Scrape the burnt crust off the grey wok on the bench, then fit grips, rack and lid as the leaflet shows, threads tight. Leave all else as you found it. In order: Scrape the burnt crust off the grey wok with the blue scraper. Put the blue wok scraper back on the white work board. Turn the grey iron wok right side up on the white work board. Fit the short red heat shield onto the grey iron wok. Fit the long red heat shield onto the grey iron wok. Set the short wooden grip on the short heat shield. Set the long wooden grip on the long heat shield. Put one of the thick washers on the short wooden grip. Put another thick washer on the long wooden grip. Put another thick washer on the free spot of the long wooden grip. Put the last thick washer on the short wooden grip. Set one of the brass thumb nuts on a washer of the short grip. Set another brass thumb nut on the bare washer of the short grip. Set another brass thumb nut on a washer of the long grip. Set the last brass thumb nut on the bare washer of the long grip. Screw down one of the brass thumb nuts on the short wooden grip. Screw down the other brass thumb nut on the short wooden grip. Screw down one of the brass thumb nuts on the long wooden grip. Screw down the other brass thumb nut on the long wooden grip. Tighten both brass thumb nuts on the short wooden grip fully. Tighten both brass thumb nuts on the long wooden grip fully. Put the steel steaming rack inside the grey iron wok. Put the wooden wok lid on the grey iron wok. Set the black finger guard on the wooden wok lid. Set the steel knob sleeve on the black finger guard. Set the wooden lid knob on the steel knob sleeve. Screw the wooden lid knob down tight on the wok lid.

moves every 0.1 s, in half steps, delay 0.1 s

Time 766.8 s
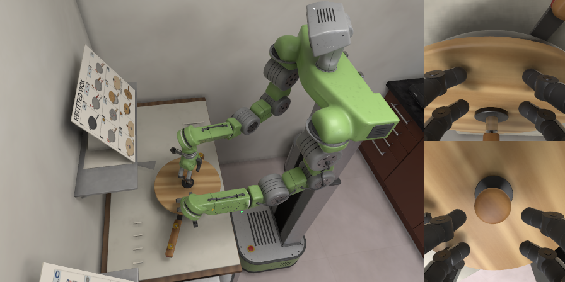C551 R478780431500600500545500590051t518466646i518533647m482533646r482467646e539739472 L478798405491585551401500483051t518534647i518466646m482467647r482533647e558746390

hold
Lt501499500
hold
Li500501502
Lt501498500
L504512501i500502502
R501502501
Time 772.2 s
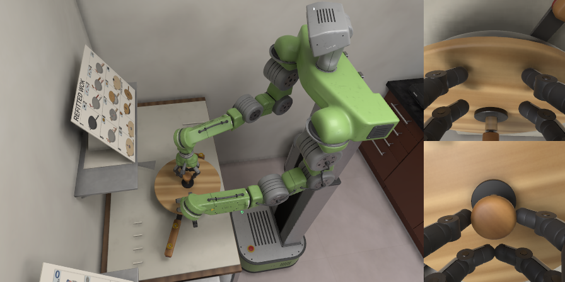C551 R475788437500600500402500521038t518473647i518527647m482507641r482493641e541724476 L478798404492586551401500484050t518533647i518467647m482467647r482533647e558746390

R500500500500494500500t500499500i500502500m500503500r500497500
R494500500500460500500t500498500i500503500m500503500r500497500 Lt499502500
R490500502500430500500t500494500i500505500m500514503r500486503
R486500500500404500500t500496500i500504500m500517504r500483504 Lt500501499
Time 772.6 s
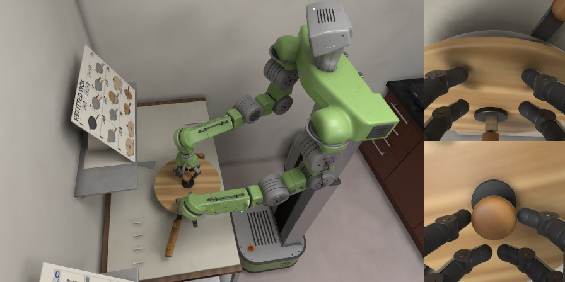C551 R474788437500600500401500511043t518471647i518530647m482511641r482489641e541725476 L478798404492586551401500483051t518534647i518467647m482467647r482533647e558746390

R483500498500390500500t500499500i500501500m500516504r500484504 Lt501499499
R484498493500386500500i500499500m500510502r500490502
R487498491500386500500m500506501 Lt500499500
R488498489499384501500t500501500r500497501
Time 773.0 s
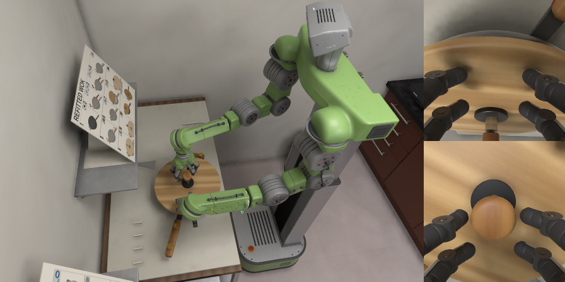C551 R471788436500600500421500439048t518468647i518532647m482528646r482472646e538728475 L478798404492586551401500484051t519533646i518467647m482467647r482533647e558746390

R491500486499384501500i500499500
R495500485500386500500
R499500483500386500500
R502500483499384501500
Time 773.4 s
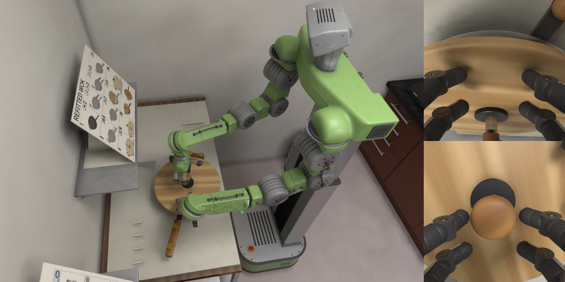C551 R469788433501600500490500401046t518469647i518531647m482530646r482469647e535731473 L478798404492586551401500484050t518533646i518467647m482467647r482533647e558746390

R507500484499384501500
R508498486500386500500 Li500496501
R512498487500386500500
R514500488499386501500
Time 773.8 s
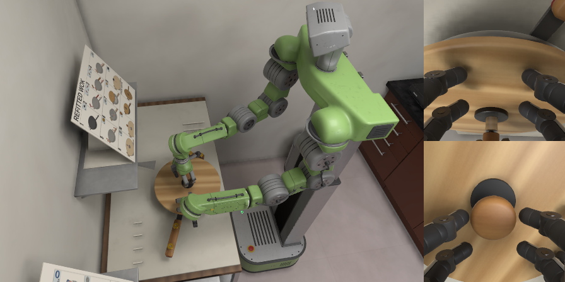C551 R470788429501600500565500424046t518469647i518531647m482530646r482469647e535734471 L478798404492586551401500484051t518533646i518466646m482467647r482533647e558746390

R517500491499384501500
R518500495500384500500
R518500501500386500500 Li500497502
R519500504500386500500
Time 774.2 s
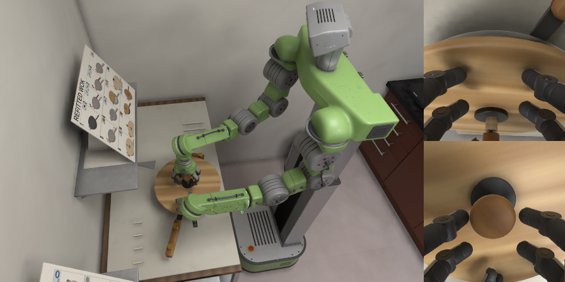C551 R474789428501600500600499495046t518469647i518531647m482530646r482469647e536738470 L478798404492585551401500483051t518533646i518466646m482467647r482533647e558746390

R517500505499386501500
R516500509499386501500
R513500512500394500500t500506500i500494500m500495501r500506500
R510498510500412500500t500510500i500489500m500490501r500510500 Li500497502
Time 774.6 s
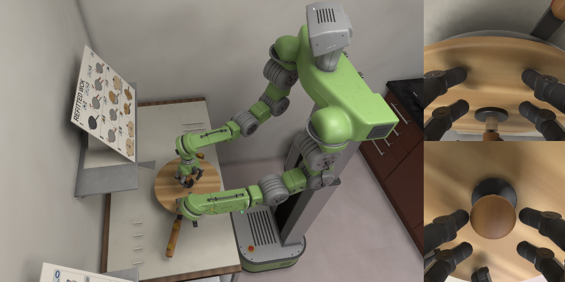C551 R477788429500600499573500569046t518469647i518531647m482530646r482469647e539742472 L478798404492585551401500483051t518533646i518466647m482467647r482533647e558746390

R507500507500440500500t500504499i500494499m500494499r500506499
R503500506500472500500t500507498i500489497m500490497r500510497 Li500498502
Rt500512495i500481493m500486494r500515494
R500500500t500513496m500487495r500514495
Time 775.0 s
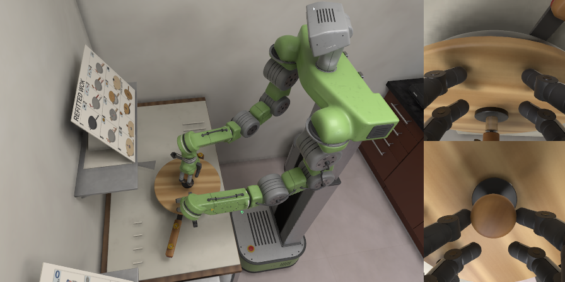C551 R478788430500600500544500590037t518473647i518526646m482519645r482481645e540745473 L478798404492586551401501483051t518533646i518466647m482467647r482533647e558746390

Rt500517495i500479493m500488496r500512496 L504512501i500498501
Rm500494499r500506499
hold
R500500500t500515496
hold
Li500499501
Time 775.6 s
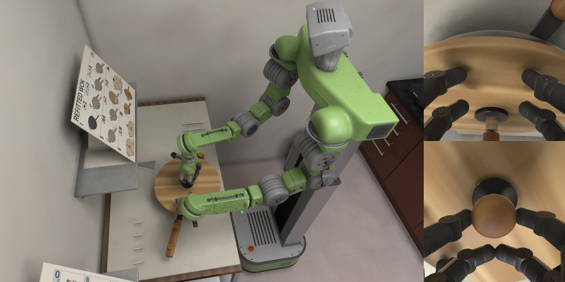C551 R478788430500600500544500590035t518475647i518526646m482507641r482493641e539744472 L478798404492585551401501483051t518533646i518466647m482467647r482533647e558746390

R500502500
hold
R499502499500504500500
R498502496500526500500
R496502493500554500500
R491502492501584499500
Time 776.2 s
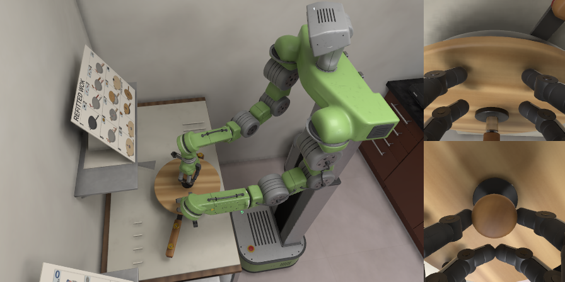C551 R478788430500600499555500584035t518475647i518526646m482507641r482493641e539744472 L478798405492585551401500483050t518533646i518467646m482467647r482533647e558746390

R487502491501604499500 Li500499502
R486502492500614500500
R484502496500616500500
R483502501500616500500
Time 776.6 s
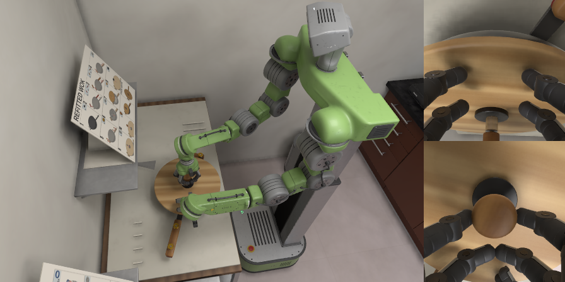C551 R475788428500600500596500527035t518475647i518526646m482507641r482493641e538740471 L478798404492585551401501483050t518533646i518467647m482467647r482533647e558746390

R483502503500614500500
R483502506500614500500
R486502509499616499500
R489502512499616499500
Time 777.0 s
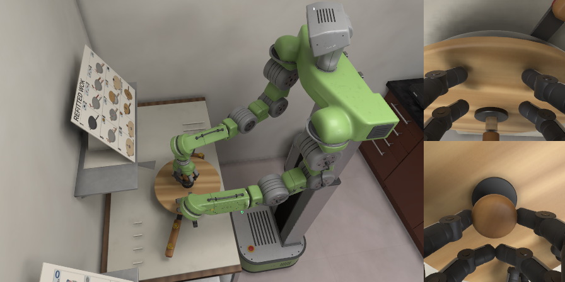C551 R471788429500600500580500440035t518475647i518526646m482507641r482493641e535734470 L478798404492585551401501483050t518533646i518467647m482467647r482533647e558746390

R491502513500616500500 Li500499501
R493502516500616500500
R498502517500614500500
R501502517499614499500e505492510
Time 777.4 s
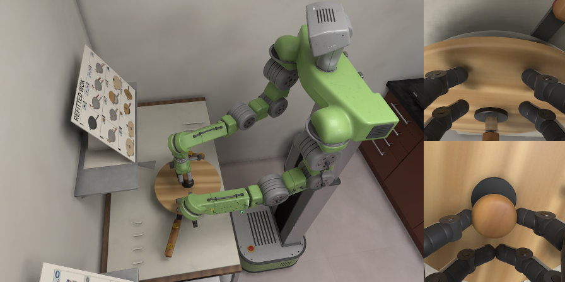C551 R469788431500600500522500402035t518475647i518526646m482507641r482493641e535731471 L478798404492586551401501484049t518533646i518467646m482467647r482533647e558746390

R503502517499616499500e506500511
R508502515500616500500e510506510 Li500498501
R510502512500616500500e513506509
R514502511500616500500e513508509
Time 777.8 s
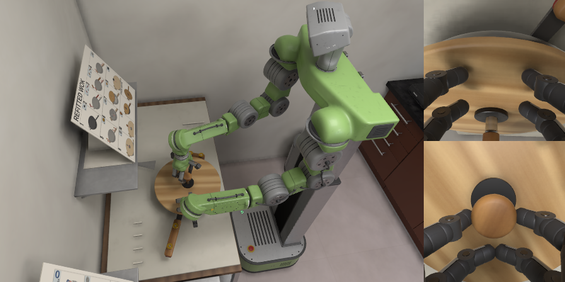C551 R470789435500600500436500423035t518474647i518526646m482507641r482493641e536730474 L478798404492586551401500484049t518533646i518468646m482467647r482533647e558746390

R514502508500616500500e514510508 Li500497502
R517502505500616500500e514510508
R517502502500612500500t500512496i500484495e516510507
R516502498500596500500t500504499i500494499m500499500r500501500e513508504
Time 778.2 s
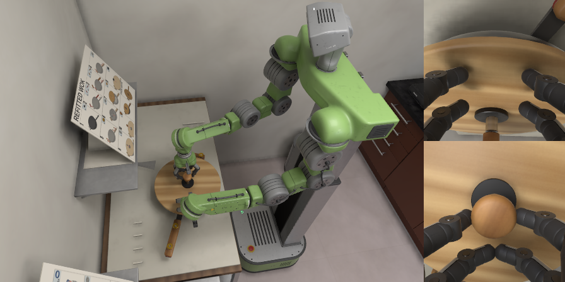C551 R473789437500600500401500483035t518474647i518526646m482507641r482493641e539731475 L478798404492586551401500484049t518533646i518468646m482467647r482533647e558746390

R511502497500576500500t500499500i500501500m500501500r500499500e509514503 Le504506501
R506502497500544500500t500499500i500501500e504510501
R501502499500512500500t500499500i500502500m500502500r500498500
R497500500500476500500t500498500i500502500m500503500r500497500 Li500496502
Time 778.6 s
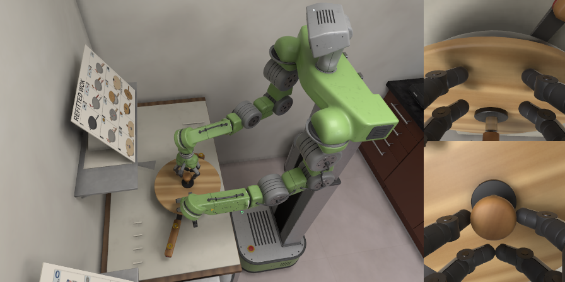C551 R475789437500600500404500528040t518472647i518528646m482508641r482492641e541733476 L478798404492586551401500484049t518533646i518467647m482467647r482533647e558746390

R493500502500446500500t500495500i500505500m500509502r500491502
R487498502500416500500t500495500i500505500m500517504r500483504
R484498499499396501500t501498500i500503500m500517504r500483504
R483498495499386501500t501501500i500499500m500513503r500487503
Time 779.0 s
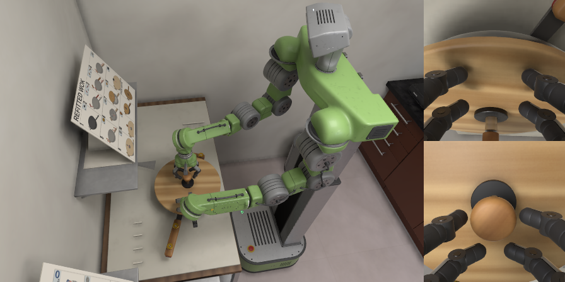C551 R473789437500600500401500485049t518467647i518532646m482520644r482480644e539734475 L478798404492586551401500484050t518533646i518467647m482467647r482533647e558746390

R486500492500386500500r500492501
R488500489500386500500m500504501
R491500486499386501500
R494500486499384501500 Li500497501
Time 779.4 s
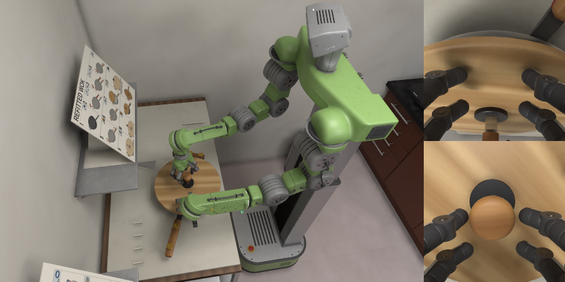C551 R470789435501600500443500418047t519468647i518531646m482530647r482470646e536737473 L478798404492586551401500484050t518533646i518467647m482467647r482533647e558746390

R498498484500384503500
R499498483500386500500
R504500481500386500500
R507500484500386500500
